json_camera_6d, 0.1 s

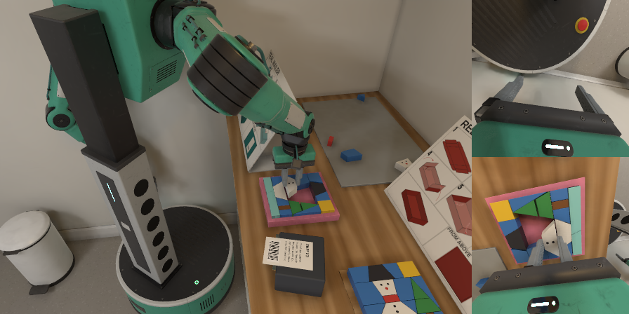R 166 72 941, 4 78 63, -99 9 -4, 28. L -465 174 1597, 5 78 63, -99 11 -6, 110. Base. Camera 1593, -5 -77 -63
{"right": {"position": [0.166, 0.072, 0.941], "rotation": [0.090, 0.624, -0.777, -0.995, 0.090, -0.042], "gripper": 0.028}, "left": {"position": [-0.465, 0.174, 1.597], "rotation": [0.114, 0.621, -0.775, -0.992, 0.107, -0.060], "gripper": 0.110}, "base": [0.000, 0.000, 0.000]}

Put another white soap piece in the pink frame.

{"right": {"position": [0.166, 0.073, 0.942], "rotation": [0.090, 0.624, -0.777, -0.995, 0.091, -0.043], "gripper": 0.022}, "left": {"position": [-0.466, 0.174, 1.597], "rotation": [0.114, 0.620, -0.776, -0.992, 0.107, -0.060], "gripper": 0.110}, "base": [0.000, 0.000, 0.000]}
